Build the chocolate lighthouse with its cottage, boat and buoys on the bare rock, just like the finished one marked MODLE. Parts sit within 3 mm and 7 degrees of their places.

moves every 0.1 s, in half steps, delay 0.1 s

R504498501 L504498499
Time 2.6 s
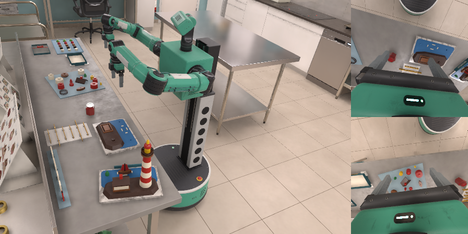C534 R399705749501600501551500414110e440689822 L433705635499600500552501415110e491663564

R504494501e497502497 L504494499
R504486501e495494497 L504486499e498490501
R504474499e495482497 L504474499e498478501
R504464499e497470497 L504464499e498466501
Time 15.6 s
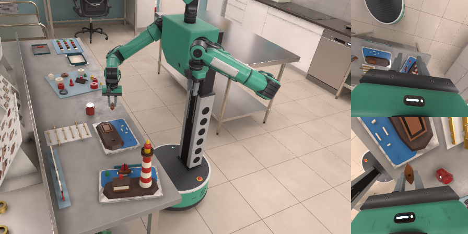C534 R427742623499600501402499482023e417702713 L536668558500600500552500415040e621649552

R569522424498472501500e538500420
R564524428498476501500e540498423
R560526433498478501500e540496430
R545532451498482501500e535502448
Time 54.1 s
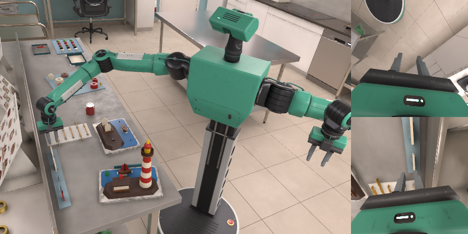C534 R365748540501600500414501450023e421660607 L646668449500600500589500454040e721648489

R493524492
R500516500
hold
hold
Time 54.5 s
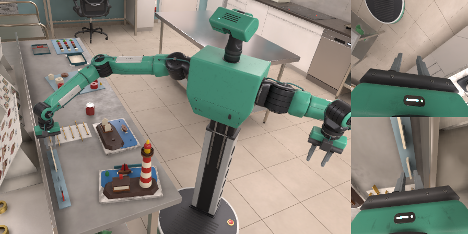C534 R363752538500600501411501454023e420664602 L646668449500600500589500454040e722648489

hold
hold
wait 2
R503512501498500501500
R504528499
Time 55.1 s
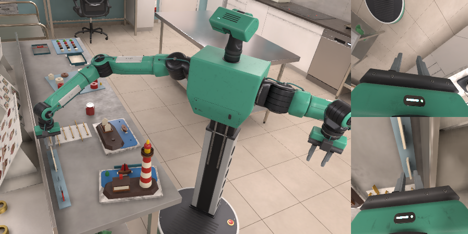C534 R363752538500600501411500454023e420664602 L646668449500600500589500454040e721648489

R504536499
R502534499
R501526502
R503518501
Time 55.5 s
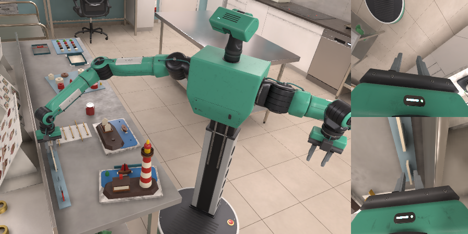C534 R363760538500600500411500454023e420667600 L646668449500600500589500454040e721648489

R503508501
hold
hold
R503498501499502498477
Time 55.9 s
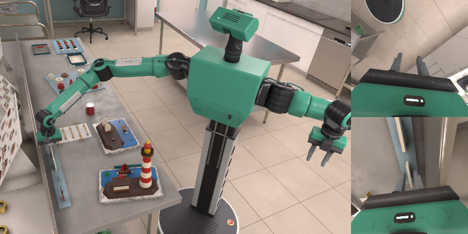C534 R363762538500600500411500454023e421668599 L646668449500600500589500454040e721648489

hold
R503498501500500500500
hold
R501498502
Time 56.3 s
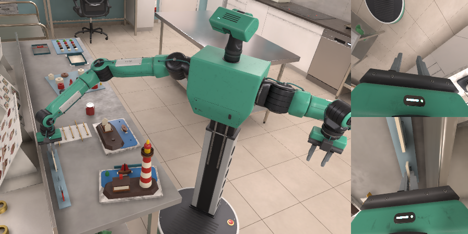C534 R363762538500600500411500455005e421669599 L646668449500600500589500454040e721648489

hold
hold
R502474499
R500448500
R501422502
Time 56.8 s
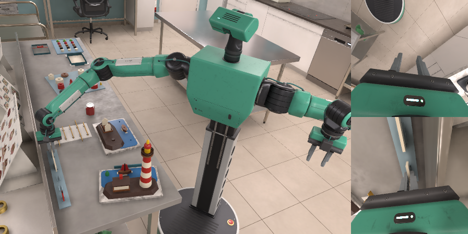C534 R363759538500600500411500455005e421668599 L645668449500600500589500454040e721648489

R504410505
R507408508
R515422514500500500500
R534450531
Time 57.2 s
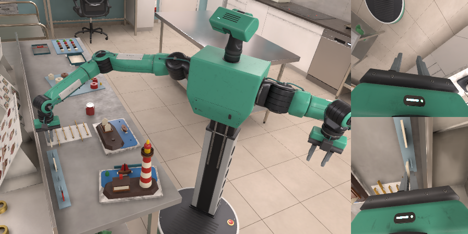C534 R364741539500600500411500455005e421660606 L646668449500600500589500454040e721648489

R552476548
R568490564
R579496571
R582498576
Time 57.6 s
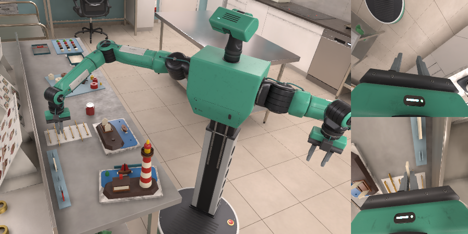C534 R376736549499600500411499455005e424651619 L646668449500600500589500454040e721648489

R582498576
R582498574e541442564
R582498574e543446559
R582498574e542448551
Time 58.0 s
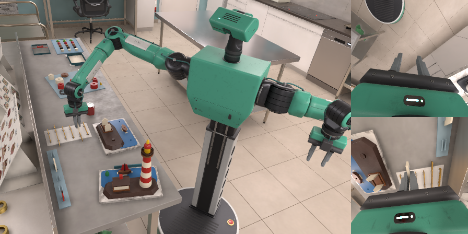C534 R394736565499600500411499455005e432638634 L646669449500600500589500454040e721649489

R582498574
R582500576
R582498576
R581498572e549448534
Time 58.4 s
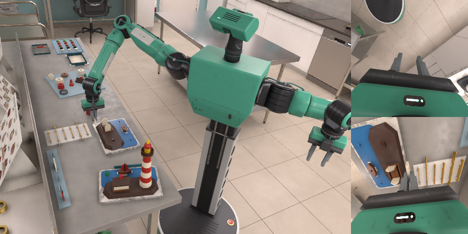C534 R411736581499600500411499455005e442625645 L646668449500600500589500454040e721648489

R579500571e551454533
R565510561
R552524548
R530542528499498498500
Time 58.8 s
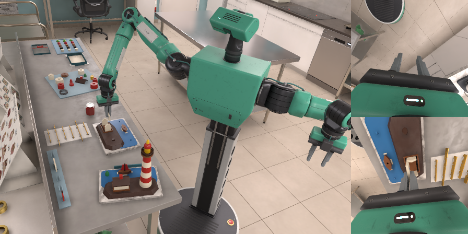C534 R427737595500600500411499455005e452615651 L646668449500600500589500454040e721649489

R512554511
R503552503
R501538502
R501520502
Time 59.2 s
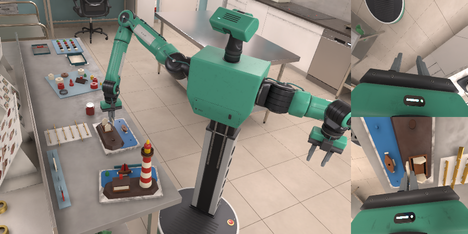C534 R430748597501600500411500454005e448618649 L645668449500600500589500454040e721649489

hold
hold
hold
hold
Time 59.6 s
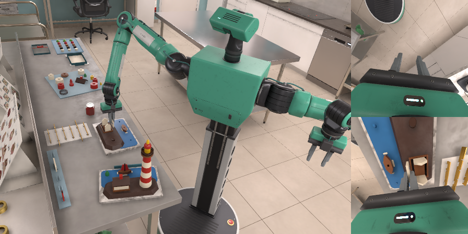C534 R430750597500600500411500454005e447620648 L646668449500600500589500454040e721649489

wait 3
R492500496501502502500
R483502493
R485510494
R495516497
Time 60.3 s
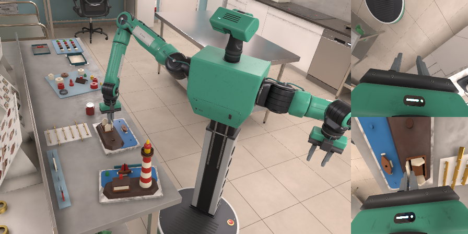C534 R428750597500600500411500455005e446621647 L646668449500600500589500454040e721649489

R500518500
R501516502
hold
hold
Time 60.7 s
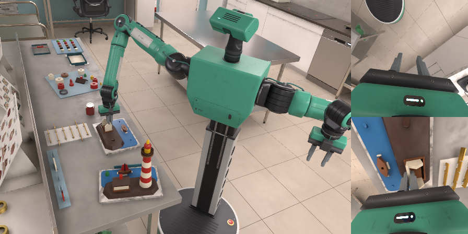C534 R427754596500600500411500455005e443623645 L646668449500600500589500454040e721649489

hold
hold
hold
R502506499
R502510499
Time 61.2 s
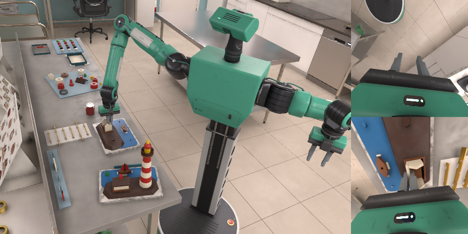C534 R427754596499600500411500455005e443623645 L646668449500600500589500454040e721649489

hold
hold
hold
R502500499500500500512
hold
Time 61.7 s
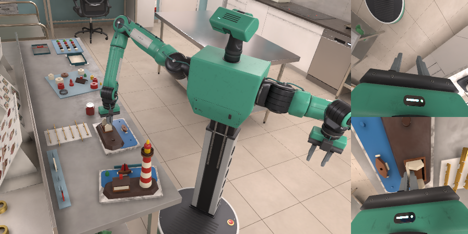C534 R427756596499600500411500455005e442624645 L646668449500600500589500454040e721649489

R501500502
hold
hold
hold
R501476502e515490514
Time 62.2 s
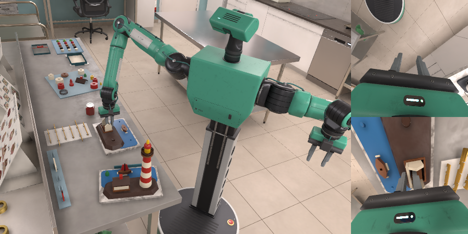C534 R427756596500600500411500455017e442624645 L646668449500600500589500454040e721649489

R501454502e526474521
R499436498e533468523
R494434489e530472521
R481450468
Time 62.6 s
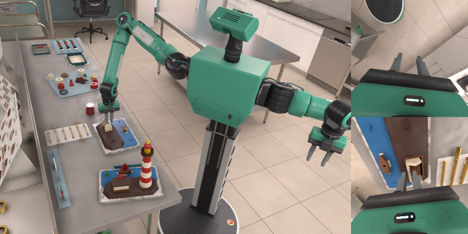C534 R426747596500600500411500455017e447620648 L646668449500600500589500454040e721648489

R466474448500500500503
R452492427
R445500417
R444502413
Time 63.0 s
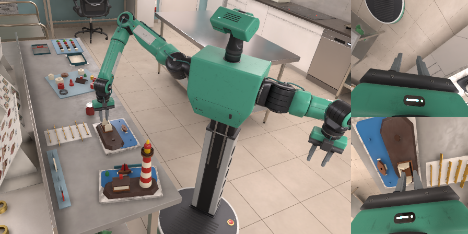C534 R420740585500600500411500455020e445622647 L646668449500600500589500454040e721648489

R444502413
R445502413
R444502413499500503503
R444502413
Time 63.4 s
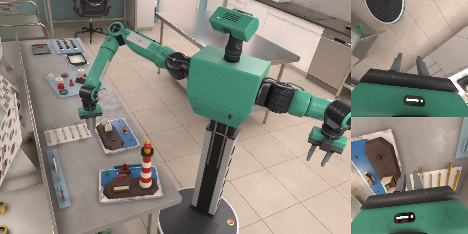C534 R407741566500600500411500455020e434635637 L646668449500600500589500454040e721648489

R444502413
R445502411500500500500
R445502413
R444506413
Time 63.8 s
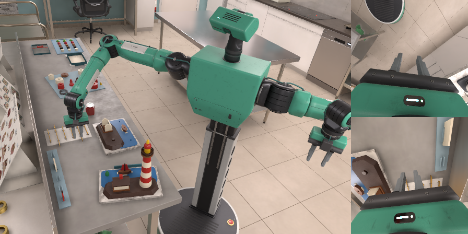C534 R394742546500600500411500455023e426648623 L646668449500600500589500454040e721648489

R444510415
R447516419e479546412
R450520422e485542410
R459520434
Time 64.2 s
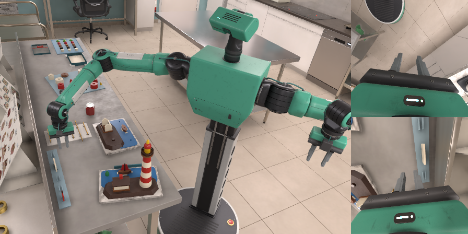C534 R381745527501600500411501455023e420660605 L646668449500600500589500454040e721649489

R470524455
R484524478
R496524493
R501514502
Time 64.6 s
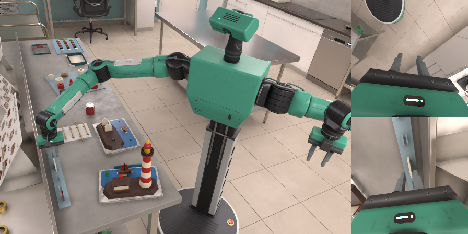C534 R374750516501600500411501455023e419667592 L646669449500600500589500454040e722649489

hold
R501498502
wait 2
R501498502
hold
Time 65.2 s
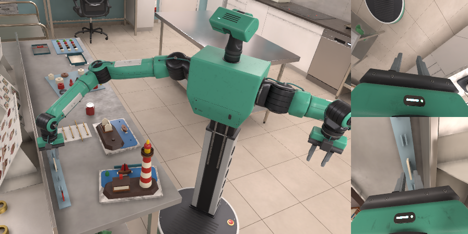C534 R374752516500600500411500455023e419668591 L646668449500600500589500454040e721649489

hold
R501514504
R501530504
R501536502
R501536502
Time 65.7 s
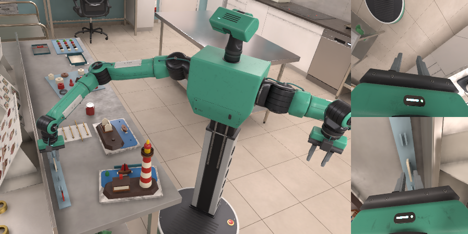C534 R374757516500600500411500455023e420669590 L646668449500600500589500454040e721649489

R503530501
R503520501
R501508504
hold
